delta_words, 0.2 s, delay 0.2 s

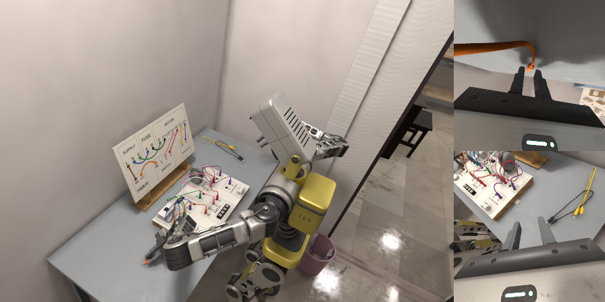R 304 942 1242, -71 66 -26, -35 0 94, 36. L -186 1097 596, -67 61 -42, 53 0 -85, 21. Base. Camera 1960, 8 63 77, 99 -12 0

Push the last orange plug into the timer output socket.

R right 0 L down 7 near 1 tipaway 0
